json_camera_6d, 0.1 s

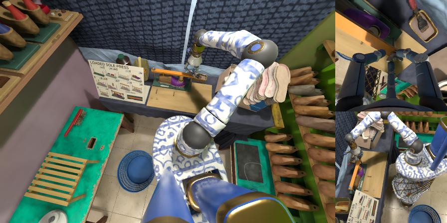R 177 -289 820, 0 41 91, 99 9 -4, 28, tips 0 -22 147, 19 11 146, -19 11 147. Base. Head -15 66. Camera 1571, 0 -41 -91
{"arm": {"position": [0.177, -0.289, 0.820], "rotation": [0.102, -0.909, 0.403, 0.995, 0.093, -0.042], "gripper": 0.028, "thumb": [0.000, -0.022, 0.147], "index": [0.019, 0.011, 0.146], "middle": [-0.019, 0.011, 0.147]}, "base": [0.000, 0.000, 0.000], "head": [-0.261, 1.153]}

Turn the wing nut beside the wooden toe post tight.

{"arm": {"position": [0.179, -0.293, 0.822], "rotation": [0.525, -0.778, 0.344, 0.851, 0.480, -0.213], "gripper": 0.028, "thumb": [0.000, -0.022, 0.146], "index": [0.019, 0.011, 0.147], "middle": [-0.019, 0.011, 0.147]}, "base": [0.000, 0.000, 0.000], "head": [-0.261, 1.151]}
